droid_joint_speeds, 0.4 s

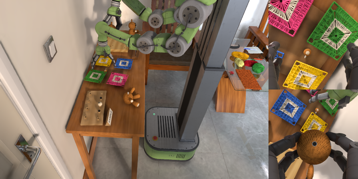R joints 18 -12 68 69 132 164 71, 504 -229 1027, 18 35 -92, 83 45 34, 43, tips 20 -28 145, 18 30 145, -18 32 145, -18 -30 145. L joints -29 14 47 34 137 115 12, 544 -40 867, 6 6 -100, 93 35 8, 126, tips 19 74 147, 18 -74 147, -18 -74 146, -18 74 147. Torso joints 755. Base. Camera 301 984 1643, 2 -72 -70, -100 -5 2

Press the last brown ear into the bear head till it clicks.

[0.00, 0.00, 0.00, 0.00, 0.00, 0.00, 0.00, 0.78, 0.000, 0.000, 0.000, 0.000, 0.000, 0.002, 0.000, 0.000, 0.000, 0.000, 0.000, 0.000, 0.02, -0.06, -0.01, 0.12, -0.15, 0.11, 0.59, 0.00, 0.000, 0.000, 0.000, 0.000, 0.000, 0.000, 0.000, 0.000, 0.000, 0.000, 0.000, 0.000, 0.000, 0.000, 0.000, 0.000]
